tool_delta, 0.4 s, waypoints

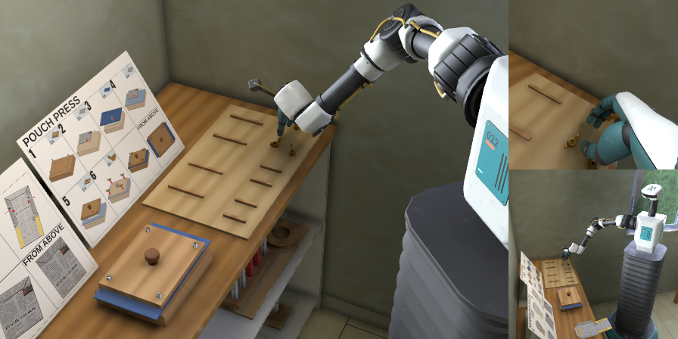R 61 1144 1570, -22 96 17, 38 -8 92, 28, tips 15 26 125, 23 69 125, 6 69 125, -10 40 66, -21 39 59. Base. Camera 2001, -1 63 77, 100 1 0

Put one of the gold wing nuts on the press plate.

R445599508511471492500t500500500i500500500r500500500l500500500 B500500500
